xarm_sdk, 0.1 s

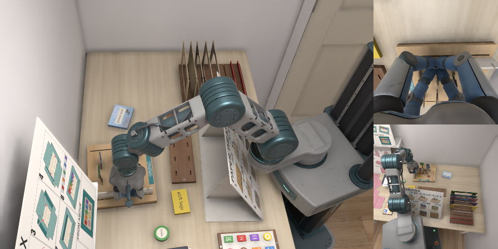R 641 -98 869, -2 -7 -100, 49 -87 5, 4, tips 0 -12 156, 12 0 156, 0 11 156, -11 0 156. Base. Camera 776 471 2017, -29 -52 -80, -91 40 7
arm.set_servo_cartesian([641.0, -98.3, 869.0, 177.1, 2.6, 29.2])
arm.set_gripper_position(22)
arm.move_thumb(0.0, -12.0, 155.5)
arm.move_index(12.0, 0.0, 155.8)
arm.move_middle(0.0, 11.2, 155.7)
arm.move_ring(-11.3, 0.0, 155.9)
base.move(0.0, 0.0, 0.0)

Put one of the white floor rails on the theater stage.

arm.set_servo_cartesian([639.8, -98.5, 868.6, 177.1, 2.6, 29.5])
arm.set_gripper_position(0)
arm.move_thumb(0.0, -0.9, 149.3)
arm.move_index(-8.0, -1.0, 143.8)
arm.move_middle(2.0, -6.8, 145.7)
arm.move_ring(6.7, -1.0, 144.9)
